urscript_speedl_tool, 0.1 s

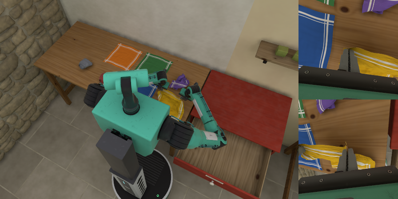R 204 1457 897, -28 92 28, 85 38 -38, 2. L 47 1457 984, 0 99 16, 89 7 -44, 2. Base. Camera 2385, -3 85 52, 100 4 0

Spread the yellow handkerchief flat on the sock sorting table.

speedl(in_tool([-0.085, -0.055, -0.098, 0.12, 0.10, -0.05]), a=5) # right
rq_move(255) # right
speedl(in_tool([-0.081, -0.019, -0.104, 0.21, 0.13, -0.01]), a=5) # left
rq_move(252) # left
set_base([0.000, 0.000, 0.00])
